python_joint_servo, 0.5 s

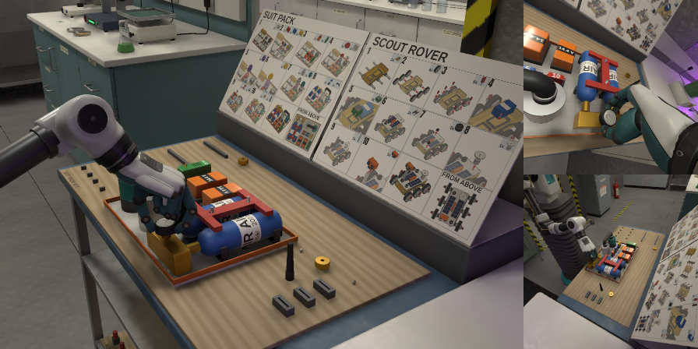R joints 14 15 95 -6 -78 36, 500 -376 66, 0 1 -100, 81 -58 0, 29, tips 15 24 124, 24 68 126, 6 68 125, -10 41 58, -21 40 53. Torso joints 445. Base. Camera 53 -1090 535, 62 66 -42, 73 -69 0
arm.servo_j([0.236, 0.262, 1.658, -0.108, -1.361, 0.629])
arm.gripper.move(0.029)
arm.move_thumb(0.015, 0.024, 0.124)
arm.move_index(0.024, 0.068, 0.126)
arm.move_middle(0.006, 0.068, 0.125)
arm.move_ring(-0.010, 0.041, 0.058)
arm.move_little(-0.021, 0.040, 0.053)
torso.move(0.445)
base.move(0.000, 0.000, 0.000)

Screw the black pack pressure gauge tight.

arm.servo_j([0.530, 0.079, 1.197, -0.585, -1.761, 1.566])
arm.gripper.move(0.014)
arm.move_thumb(0.017, 0.043, 0.119)
arm.move_index(0.022, 0.056, 0.123)
arm.move_middle(0.006, 0.058, 0.122)
arm.move_ring(-0.011, 0.043, 0.056)
arm.move_little(-0.021, 0.041, 0.052)
